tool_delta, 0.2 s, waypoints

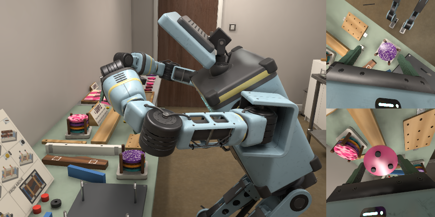R -231 437 1370, -24 90 -37, 96 16 -23, 91. L -106 402 1050, 23 91 34, 36 25 -90, 104. Base. Camera 604, 0 32 95, 100 -2 0

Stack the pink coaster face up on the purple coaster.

R479508490504486489490 L504494489511511489500 B500500500
